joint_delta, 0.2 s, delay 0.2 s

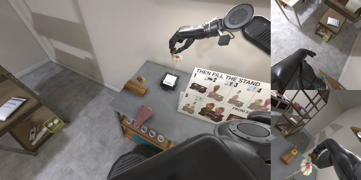R joints 52 93 -35 107 120 -53 -37, 424 -382 368, 34 13 -93, 64 69 33, 5, tips 15 34 125, 24 54 126, 7 55 125, -10 41 61, -22 40 55. L joints 87 97 -68 122 89 -84 133, 368 410 322, 50 -56 -66, -3 -77 64, 96, tips 15 12 123, 23 -104 125, 7 -106 126, -10 -41 66, -21 -39 60. Torso joints 387. Base. Head -22 50. Camera 61 -31 625, 60 -24 -77, -38 -93 0

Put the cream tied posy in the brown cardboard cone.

R500499501501498500502495t501505499i499497499m500499499r500500500l500500500 L500500500500500501500500t500500500i501499500m500500500r500500499l500500500 B435469370 E501500
